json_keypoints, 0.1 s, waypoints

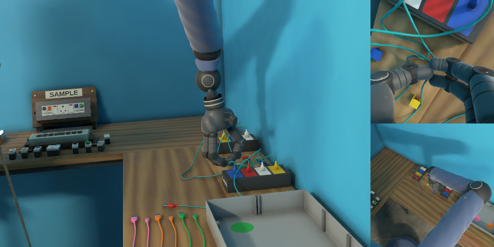R 803 -115 46, 17 -7 -98, -95 -27 -14, 0, tips 0 -9 160, 15 4 161, -15 5 161. Base. Camera 340 -1481 537, 23 94 -24, 97 -25 -6
{"arm": {"points": [783.0, -106.0, 163.7, 812.4, -112.0, 47.1, 793.3, -117.4, 44.3], "thumb": [0.0, -9.5, 159.6], "index": [15.2, 3.6, 160.6], "middle": [-15.2, 5.2, 160.9]}, "base": [0.0, 0.0, 0.000]}

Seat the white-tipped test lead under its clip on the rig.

{"arm": {"points": [783.0, -106.1, 165.7, 812.5, -112.0, 49.1, 793.1, -117.5, 46.2], "thumb": [0.0, -5.2, 157.2], "index": [15.2, 0.9, 159.2], "middle": [-15.2, 0.8, 158.7]}}
